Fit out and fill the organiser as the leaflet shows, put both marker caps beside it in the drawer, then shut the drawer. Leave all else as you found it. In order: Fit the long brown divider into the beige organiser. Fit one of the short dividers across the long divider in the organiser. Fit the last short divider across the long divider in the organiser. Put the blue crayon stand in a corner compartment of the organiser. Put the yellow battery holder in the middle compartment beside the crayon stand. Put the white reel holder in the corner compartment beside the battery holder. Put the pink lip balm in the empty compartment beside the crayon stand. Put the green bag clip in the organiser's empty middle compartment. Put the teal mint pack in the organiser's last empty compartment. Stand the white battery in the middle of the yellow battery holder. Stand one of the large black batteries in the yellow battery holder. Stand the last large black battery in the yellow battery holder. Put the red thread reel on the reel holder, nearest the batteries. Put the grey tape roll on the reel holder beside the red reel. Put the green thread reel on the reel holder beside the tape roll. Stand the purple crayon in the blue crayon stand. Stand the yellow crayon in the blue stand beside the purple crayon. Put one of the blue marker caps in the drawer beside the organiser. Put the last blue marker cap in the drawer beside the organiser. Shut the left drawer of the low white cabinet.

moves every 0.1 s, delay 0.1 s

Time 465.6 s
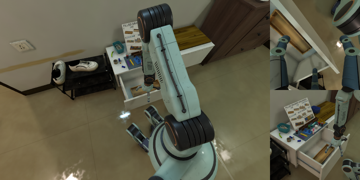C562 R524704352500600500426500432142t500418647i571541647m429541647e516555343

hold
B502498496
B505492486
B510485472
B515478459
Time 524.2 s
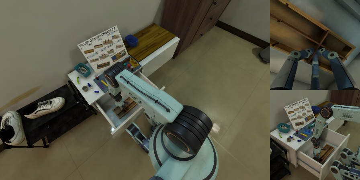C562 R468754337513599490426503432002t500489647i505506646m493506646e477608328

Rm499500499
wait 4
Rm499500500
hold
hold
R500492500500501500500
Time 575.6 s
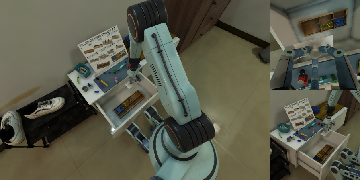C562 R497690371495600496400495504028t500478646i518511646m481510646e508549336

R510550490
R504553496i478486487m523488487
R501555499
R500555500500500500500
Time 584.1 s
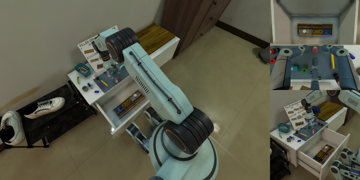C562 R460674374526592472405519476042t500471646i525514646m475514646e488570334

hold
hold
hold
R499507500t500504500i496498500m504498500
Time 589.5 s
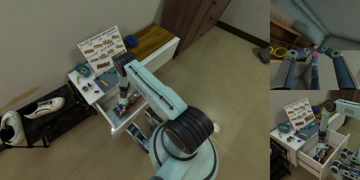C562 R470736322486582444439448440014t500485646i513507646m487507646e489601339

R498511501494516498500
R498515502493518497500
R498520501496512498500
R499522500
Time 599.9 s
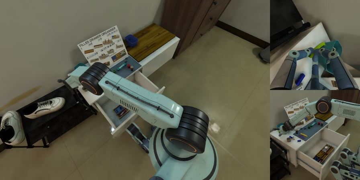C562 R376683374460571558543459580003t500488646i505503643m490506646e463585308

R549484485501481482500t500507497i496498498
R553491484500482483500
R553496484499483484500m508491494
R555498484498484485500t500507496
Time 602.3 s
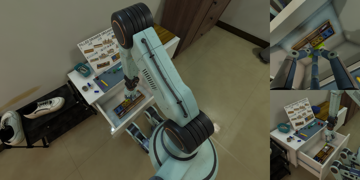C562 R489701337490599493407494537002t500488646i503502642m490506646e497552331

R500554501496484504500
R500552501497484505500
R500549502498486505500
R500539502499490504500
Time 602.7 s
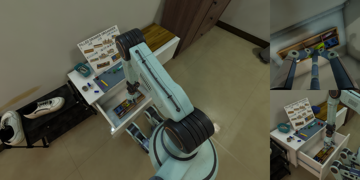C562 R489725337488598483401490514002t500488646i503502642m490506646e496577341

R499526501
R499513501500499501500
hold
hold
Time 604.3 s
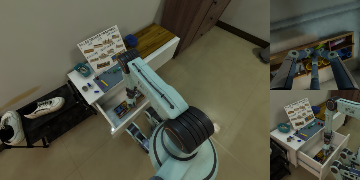C562 R488748336492597478400493505002t500487646i502501642m490505646e493600342

hold
hold
hold
hold
R500499500
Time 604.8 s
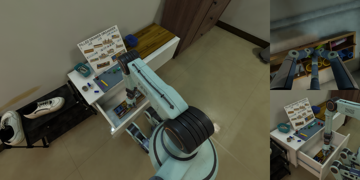C562 R488749336492597478400493505002t500488646i502501642m490505646e493601342

hold
hold
hold
Rt500504499i499500500m504495498
R500499500t500499500i500499500m501500500
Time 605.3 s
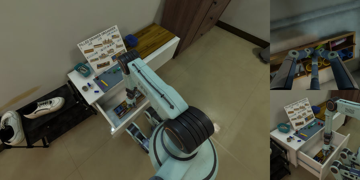C562 R488748336492597478400493505002t500488646i502501642m490505646e493601342

Rt500498500i502501500m498501500
Rt500497499i503502500m497501499
hold
Rt500499500
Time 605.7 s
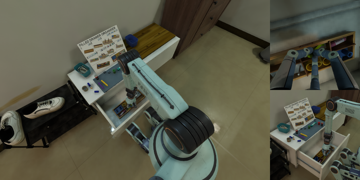C562 R488748336492597478400493505006t500485646i504502642m488506647e493601342

Ri505503502m498501500
Ri507504504m499502501
Rt500495501i511506504m495504501
R500499500
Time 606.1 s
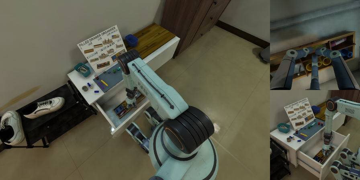C562 R488748336492597478400493505012t500484646i509505644m486507646e493601342

R500498500i506503501
R500498500t500499500i503502501
hold
hold
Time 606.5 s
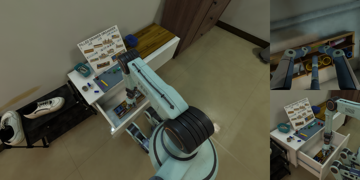C562 R488747336492597478400493505025t500479647i517510646m482511647e493600342

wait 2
R500492500t500497500i503501500m498501500
R500481500500501500500
R500467500500505498500t500498500i502501500
R500456500501508497500
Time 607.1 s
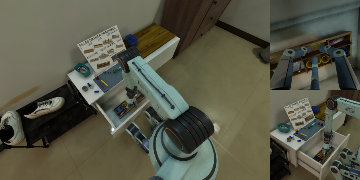C562 R488743336492597479400493506029t500477647i519511647m480511647e493596342

R500450500502510497500
R500446499502512496500
R500447498501512496500
R500446499501512496500
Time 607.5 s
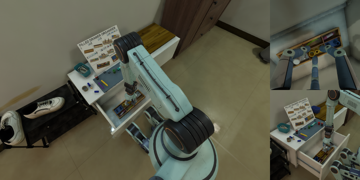C562 R488722336494598482402497521031t500477647i520511647m480512647e493574339

R500448501502512496500
R499447504502513496500
R498452514502514496500
R496457526502516496500
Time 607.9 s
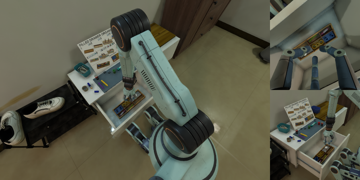C562 R488699337496599487408501539031t500477647i520511647m480512647e497551330

R494466537503517496500
R493475544503516496500
R493482549503515497500
R492487552503514497500
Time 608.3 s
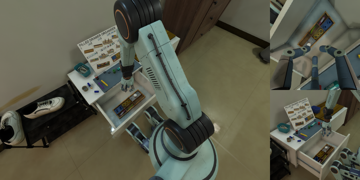C562 R486683352499600492420504560031t500477647i520511647m480512647e502541326

R491493552503513498500
R491497552504513498500
R491499553504513498500
R492500553504513498500
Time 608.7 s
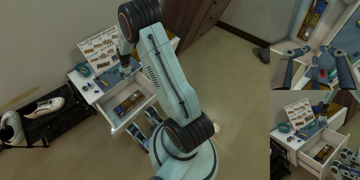C562 R482679375501600496434504575031t500477647i520511647m480512647e503546331

R492501553504512499500
R491501553504512499500
R492502553504512499500
R492503552504512499500
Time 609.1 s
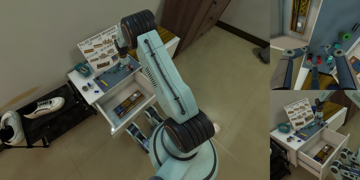C562 R479679399503600500450501587031t500477647i520511647m480512647e503559339

R492506550505512499500
R492510544505512500500
R495514527503509500500
R498517510502504500500
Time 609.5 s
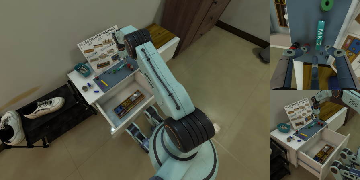C562 R476681420505600505467497594031t500477647i520511647m480512647e503580346

R499512501
hold
hold
hold
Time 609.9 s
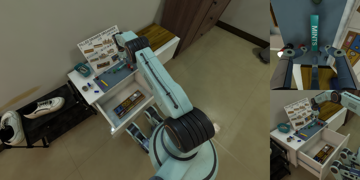C562 R475686423506600506471496596031t500477647i520511647m480512647e503586347

hold
R501508499t500497500i503502500m497502500
R502515498
R502516499
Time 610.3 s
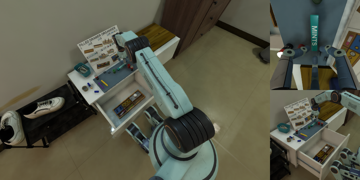C562 R475687423506600506471496595032t500476647i521512647m479512647e503587347

R501514500
R500509500
hold
hold
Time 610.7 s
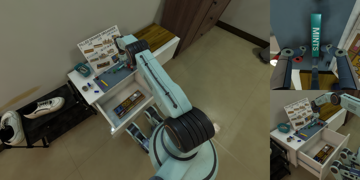C562 R476693422506600506471496595037t500474647i523513647m477513647e503591347

R500501500t500505500i495497500m505497500
hold
Rt500505500i495497500m505497500
Rt500505500i495497500m506497500
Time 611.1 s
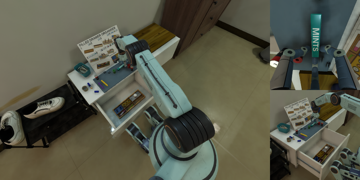C562 R476693422506600506471496595028t500478647i519511647m481511647e503591347

Rt500505500i495497500m506497500
Rt500505500i497499500m506497500
Rt500504498i495497497m505497497
Rt500508495i489493493m511493493
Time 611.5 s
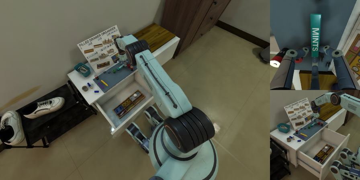C562 R476693422506600506471496595021t500482648i517510648m484509648e503591347

Rt500512493i483489489m516490489
Rt500513494i484490491m515491491
Rm514492492
Ri486489492m512493493
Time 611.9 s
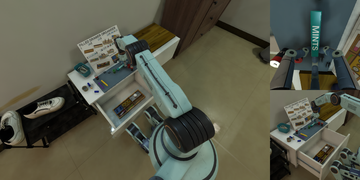C562 R476693422506600506471496595015t500483646i513510646m489506644e503591347

Ri488487492m508496496
Ri489486492
R500499500
R500492500t500511495i491486493m505497497
R501483499501500501500t500509496i494487495m502499499
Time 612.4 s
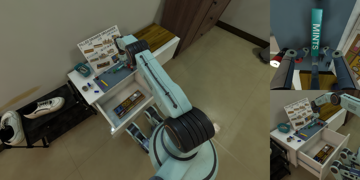C562 R476693422506600506471496595014t500483646i513510645m490505644e503591347

R505471493502501504500
R510464485502502507500t500510495
R518471472501504507500t500511495i492487494
R526485460500505506500t500512494i491486492m504498498
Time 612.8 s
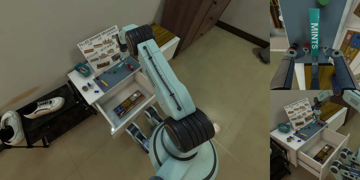C562 R479680418498600510473490596015t500482646i514509646m490506644e505573345

R530493454500506505500i492486493m502499499
R530497453501506503500t500513494i490485492m503498499
R530500452502506501500t500514493i489484491m504497498
R530501452502506500500t500512494i490485492m502498499
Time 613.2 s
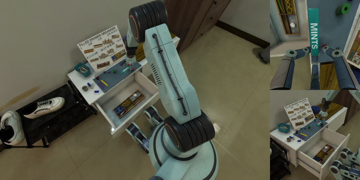C562 R491678398493599513482486597014t500482646i514509646m491506644e510551338

R529505454502505499500t501510495i492487494m500499500
R528509454503505497500i492488494m499500500
R526517456505504495500t501511495
R523526459506503494500m499500500
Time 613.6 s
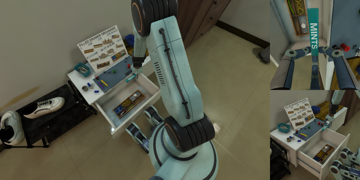C562 R504681378497598519490481598015t500482646i514509646m490506645e512540331

R519536469506501492500
R515546478506499491500t500509496i493492496m504498498
R509552487506498490500t500508497m504498498
R502553495506497491500t500509496i493491495
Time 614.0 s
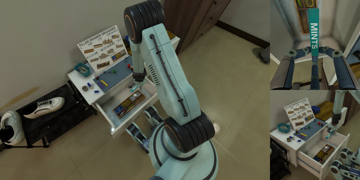C562 R511698366508596528488473596015t500482646i514509646m490506644e506549335

R501555496507496490500t500510495i492489494m504498497
R502553495508496490500t500512494i490488493m506497496
R506552490507495490500t500513494i489487492m507496496
R509547488506495491500t501514493i487486491m508495495
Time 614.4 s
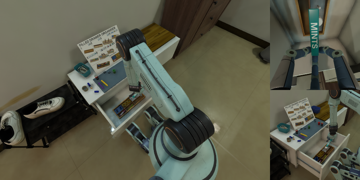C562 R513721364521590538478466591014t500482646i514509646m491505643e496575341

R507535491504497494500
R503523495i488486491
R501512498m507495496
R500504500500500500500t500509496i492489494m502499499
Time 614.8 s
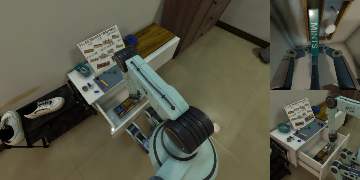C562 R516735361526586543472464589014t500482646i514509646m492505643e491594340

Ri493489495
Rt500511495i492488494
Rm502498499
hold
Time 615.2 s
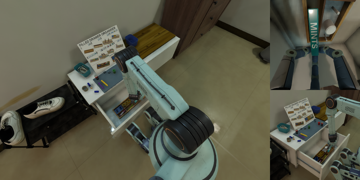C562 R516735361526586543472464589014t500482646i515509646m491505644e491595340

hold
R501502500498501503500
R502506501495502505500
R502512501493502507500
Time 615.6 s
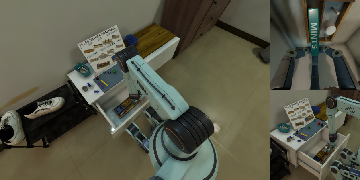C562 R516736361524588541474465590015t500482646i515509646m491505644e492595341

R502516501492503508500
R502520500m503497498
R501521500t501513494i490487493m505496497
R500518499t501511495i492489494m502498498
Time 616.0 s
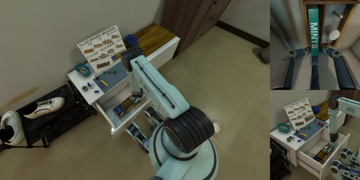C562 R517744361518593533479471593014t500482646i515509646m491505644e497598344

R500512500t501512495i491488494m503497498
Rt501511495i492489494m502498499
Rm502498499
R500500500
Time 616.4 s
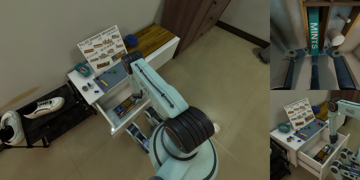C562 R517748361518593533479471593015t500482646i515509646m491505644e497604344

hold
Rt500508496i493492496m502498499
Rt500503499i498497499m501499500
R500499500t500499500i501500500m499501500
Rt500497500i503501500m497502500
